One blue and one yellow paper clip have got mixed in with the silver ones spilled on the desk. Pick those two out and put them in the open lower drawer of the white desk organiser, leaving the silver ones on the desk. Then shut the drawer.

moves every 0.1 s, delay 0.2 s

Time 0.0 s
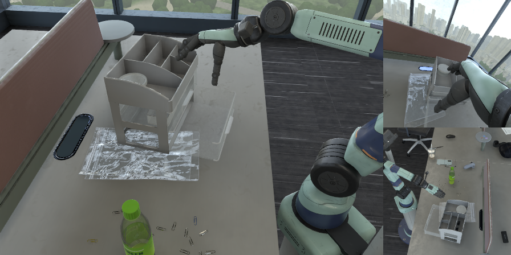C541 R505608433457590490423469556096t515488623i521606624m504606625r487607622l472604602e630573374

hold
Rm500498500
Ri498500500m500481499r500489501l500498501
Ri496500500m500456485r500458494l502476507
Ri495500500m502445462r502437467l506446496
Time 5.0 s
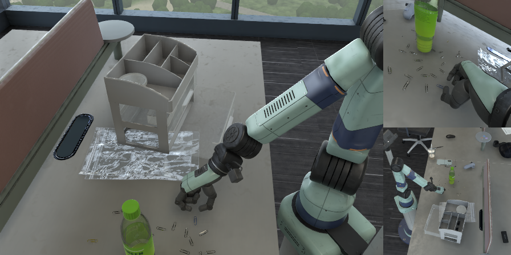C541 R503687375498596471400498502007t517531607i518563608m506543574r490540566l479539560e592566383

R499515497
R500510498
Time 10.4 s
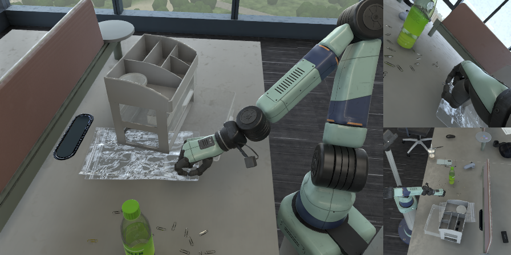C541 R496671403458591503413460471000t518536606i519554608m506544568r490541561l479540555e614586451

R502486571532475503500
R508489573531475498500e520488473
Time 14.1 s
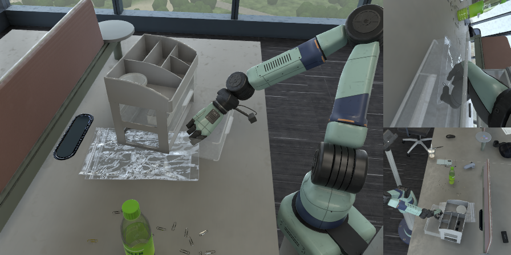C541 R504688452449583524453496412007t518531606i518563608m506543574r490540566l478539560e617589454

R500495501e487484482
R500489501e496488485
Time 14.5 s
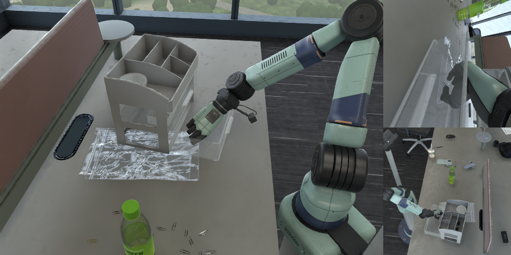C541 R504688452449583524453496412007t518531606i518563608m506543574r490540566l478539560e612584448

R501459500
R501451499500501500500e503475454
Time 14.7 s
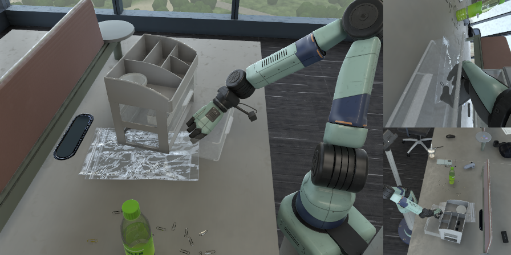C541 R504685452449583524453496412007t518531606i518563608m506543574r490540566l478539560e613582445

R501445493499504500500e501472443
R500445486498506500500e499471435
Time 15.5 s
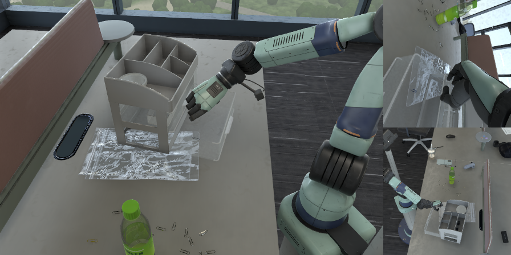C541 R503655443452584525443491419007t518531606i518563608m506543574r490540566l478539560e614568410

R476471440486506507500
R470478437486502507500
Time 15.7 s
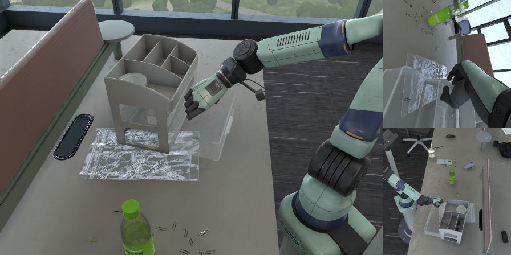C541 R501650436451584523438485423007t518531606i518563608m506543574r490540566l478539560e619569408

R464485437487500506500
R459493438489497504500e469492494
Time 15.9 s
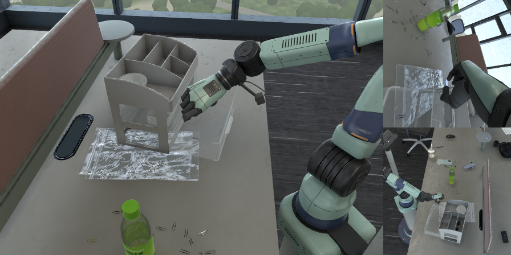C541 R498645427449584519436477426007t518531606i518563608m506543574r490540566l478539560e621569409

R456499440492495502500e452488477
R453505443494493501500
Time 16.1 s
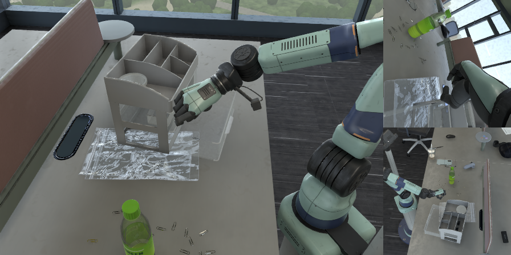C541 R492643416446583513437470428007t518531606i518563608m506543574r490540566l478539560e618569409

R451508446496491500500
R448513449498489498500e412500412
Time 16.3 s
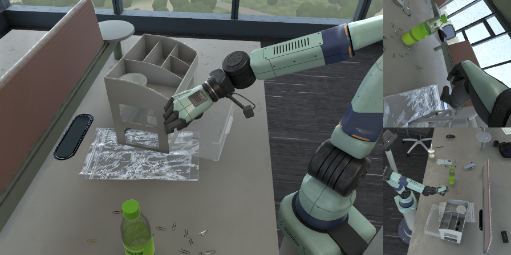C541 R485643407445583507439467428007t518531606i518563608m506543574r490540566l478539560e609566404

R445516451500487496500
R442521454501485491500
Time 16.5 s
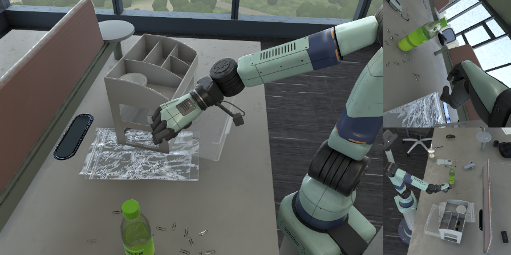C541 R477645398446584503443465426007t518531606i518563608m506543574r490540566l478539560e596565391

R441526455501483486500
R441529457501481480500e404543452
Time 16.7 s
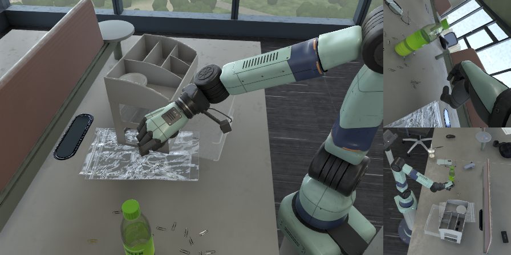C541 R469647391447585500447467422007t518531606i518563608m506543574r490540566l478539560e582568378

R441532458501480476500e403552464
R442534460502478471500e401562478
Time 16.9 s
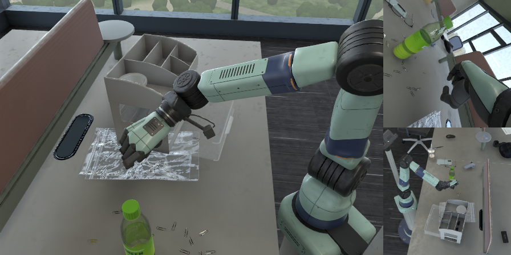C541 R460650383454589496452472417007t518531606i518563608m506543574r490540566l478539560e567573369

R444535462501478468500e402570493
R449535467501479468500e408574507
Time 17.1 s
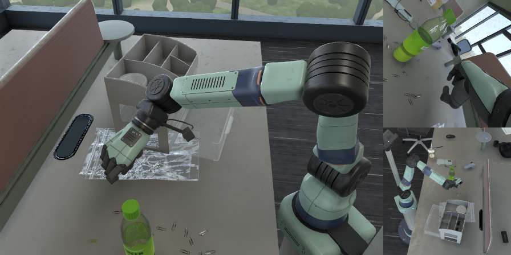C541 R451655377467594492459478412007t518531606i518563608m506543574r490540566l478539560e552582364

R455533471501481469500e416578520
R461532475501483472500e426579529
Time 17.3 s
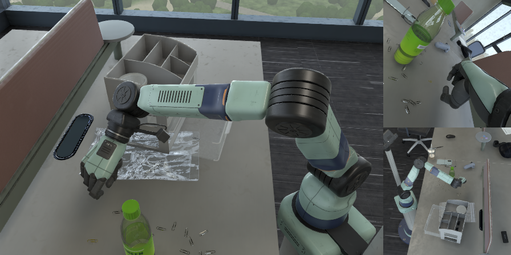C541 R443661370485598490467486407007t518531606i518563608m506543574r490540566l478539560e537593364

R467532477501485475500e436582535
R475532482500488479500
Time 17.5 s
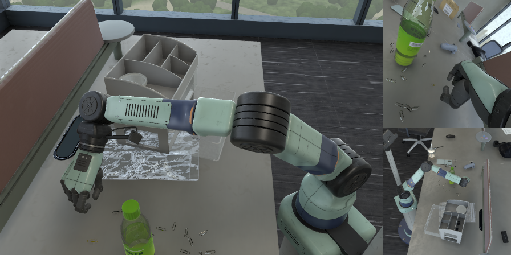C541 R437666366503600491474492404007t518531606i518563608m506543574r490540566l478539560e524606368

R485529486500491485500
R493524491500495491500
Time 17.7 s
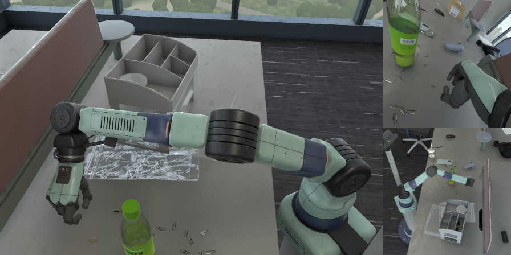C541 R432671362517598492481496402007t518531606i518563608m506543574r490540566l478539560e515619374

R498517494
R500511497500499498500
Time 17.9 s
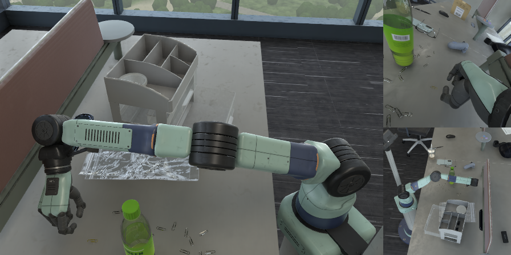C541 R430676361526596494486497401007t518531606i518563608m506543574r490540566l478539560e510627378

hold
hold
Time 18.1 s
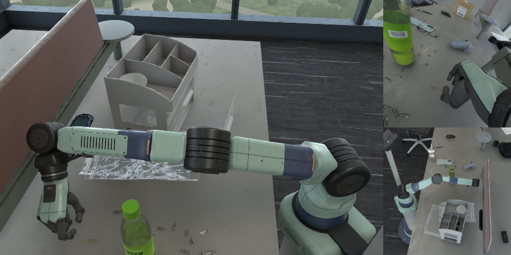C541 R430678360528596494487498401007t518531606i518563608m506543574r490540566l478539560e509629378

hold
hold
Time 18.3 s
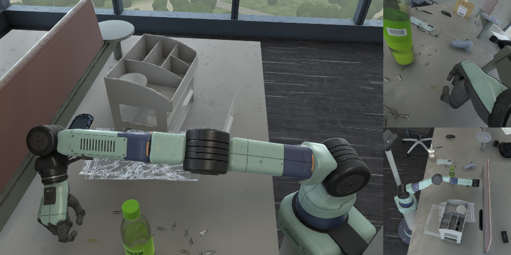C541 R430679360529596494487498401007t518531606i518563608m506543574r490540566l478539560e509629378

R501503500
R503508500
R507516499500499500500
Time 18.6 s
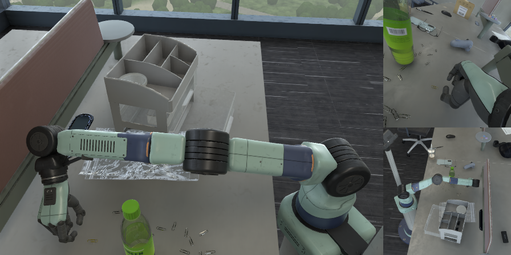C541 R430679360529596494487498401007t518531606i518563608m506543574r490540566l478539560e509629378

R511523499
R513527499
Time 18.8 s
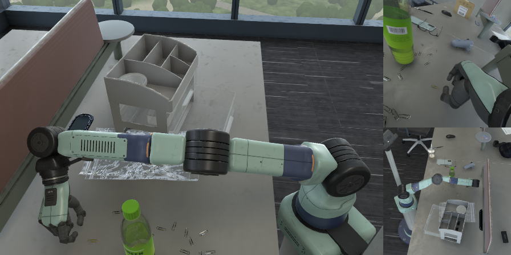C541 R431681360529596494487498401007t518531606i518563608m506543574r490540566l478539560e510629377

R513527499500499500500
R510524499
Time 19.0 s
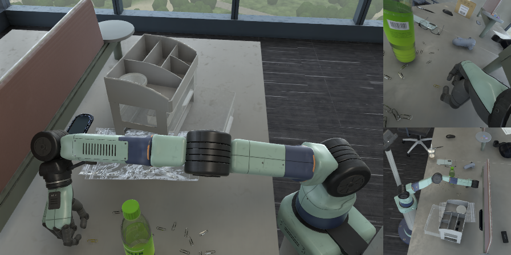C541 R433685359529596494488498401007t518531606i518563608m506543574r490540566l478539560e511628374

R508520499
R505514499e501502492
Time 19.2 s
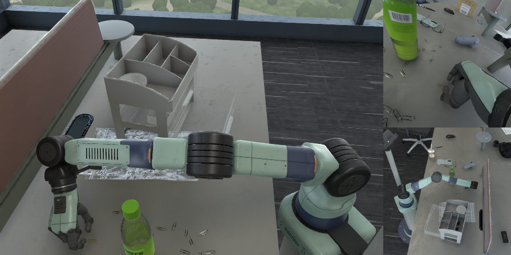C541 R435689359529596494489497401007t518531606i518563608m506543574r490540566l478539560e511627372

R503509500
R502505500
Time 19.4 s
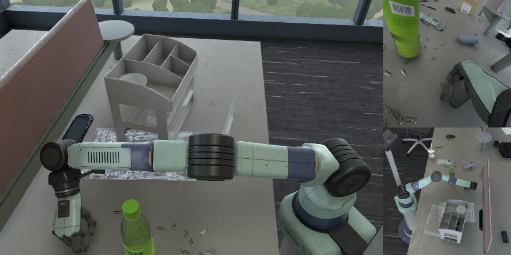C541 R436692359529596494489498401007t518531606i518563608m506543574r490540566l478539560e512627371

hold
hold
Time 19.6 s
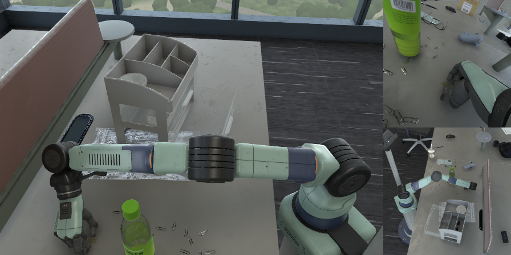C541 R436693359529596494489498401007t518532606i518563608m506543574r490540566l478539560e512627371

Rt500499501
hold
hold
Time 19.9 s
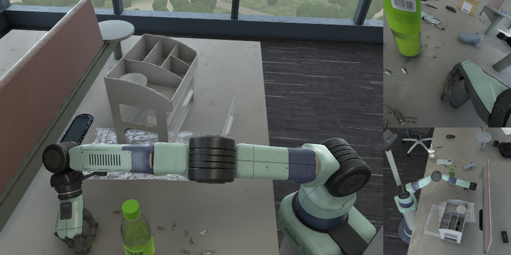C541 R436693359529596495489498401006t518532606i518563608m506543574r490540566l478539560e512627370

R500502499t500499502
R500503499t500504501i501495500
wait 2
Ri500495500
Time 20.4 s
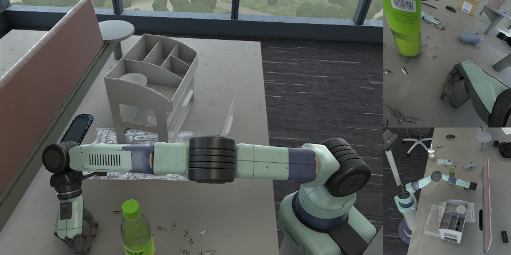C541 R436693359529596495489498401002t518534606i519560608m506543574r490540566l478539560e512627370

Rt499501501
Rt499501501i500495500
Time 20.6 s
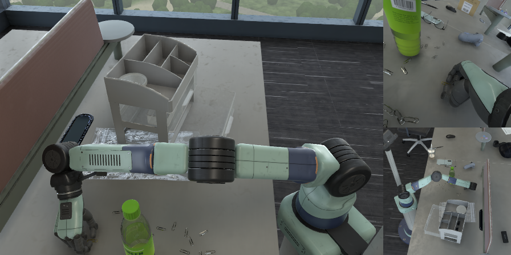C541 R436693359529596495489498401000t518535606i519558608m506543574r490540566l478539560e512627370

Rt499497501i500495500
Rt499499500i500499500
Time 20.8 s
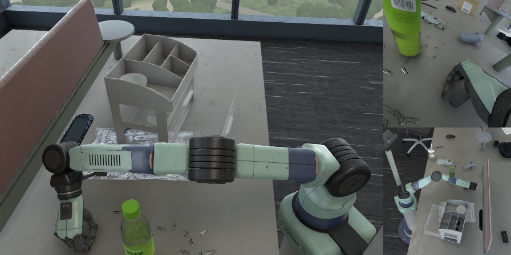C541 R436693359529596495489498401000t518536606i519555608m506543574r490540566l478539560e512627370

Rt499501500i500499499m500500498r500501498l501500498
R500502501m500500497r500500497
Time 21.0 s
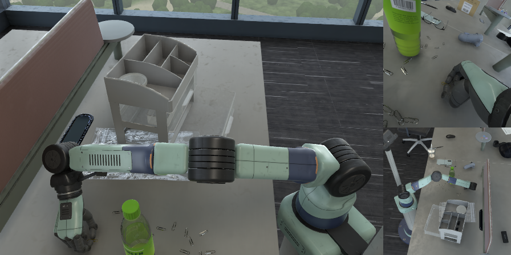C541 R436693359529596495489498401000t518535606i519553608m506543574r490540566l478539560e512627370

R500499501t500502500i500499499m500500497r500500497l501500497
R498493501m500500497r500500497
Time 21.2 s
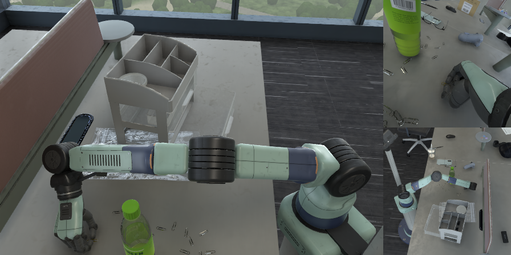C541 R436693359529596495489498401000t518535605i519554608m507543572r490540564l479539558e512627370

R496485501
R492474501t500502499m500501498r500501498l500501498
